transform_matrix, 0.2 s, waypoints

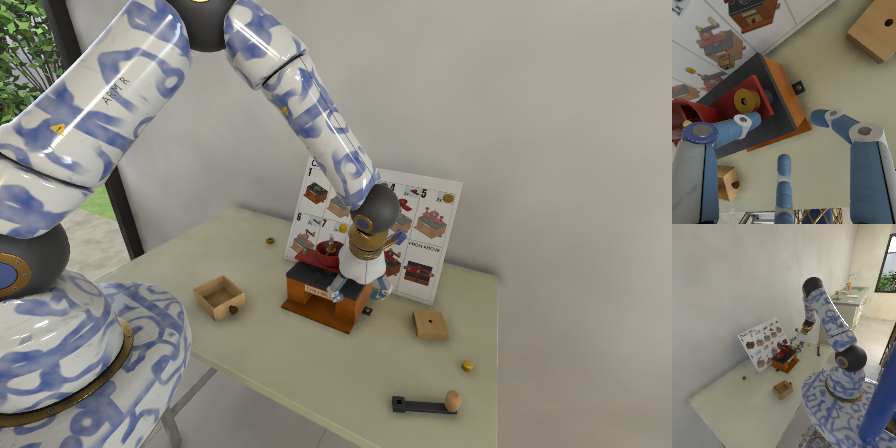R 475 -220 112, 33 23 -91, -75 -52 -41, 65, tips 0 -38 146, 36 21 146, -36 21 146. Base. Camera 7 -428 530, 77 43 -47, 50 -86 3
matrix: 0.572 -0.749 0.335 0.475 -0.820 -0.524 0.229 -0.220 0.004 -0.406 -0.914 0.112; gripper: 0.065; thumb: 0.000 -0.038 0.146; index: 0.036 0.021 0.146; middle: -0.036 0.021 0.146
base: 0.000 0.000 0.000

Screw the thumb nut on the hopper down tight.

matrix: 0.572 -0.749 0.333 0.485 -0.820 -0.524 0.230 -0.210 0.002 -0.405 -0.914 0.112; gripper: 0.068; thumb: 0.000 -0.042 0.146; index: 0.037 0.021 0.146
base: 0.000 0.000 -0.001
